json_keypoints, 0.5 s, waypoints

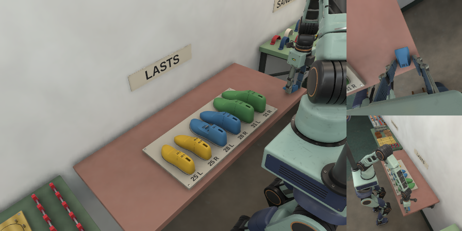R 275 -402 24, 0 0 -100, -19 -98 0, 55. Base. Camera -107 616 724, 60 -48 -64, -68 -73 -10
{"arm": {"points": [275.2, -401.9, 144.3, 282.3, -365.6, 24.2, 268.3, -439.0, 24.4]}, "base": [0.0, 0.0, 0.000]}

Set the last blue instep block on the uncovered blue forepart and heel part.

{"arm": {"points": [275.3, -401.8, 144.5, 279.7, -379.3, 24.4, 271.0, -425.2, 24.6]}, "base": [-0.1, -0.2, 0.000]}
